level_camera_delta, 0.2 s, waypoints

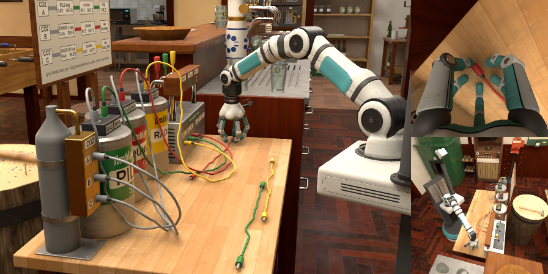R 110 526 1880, 3 99 11, -27 11 -96, 49, tips 0 -32 146, 31 -10 147, 19 26 147, -19 26 146, -31 -10 146. Base. Camera 547, 0 27 96, 100 0 0

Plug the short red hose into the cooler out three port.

R500505500500500500499t500500500i500500500m500500500r500500500l500500500 B500500500
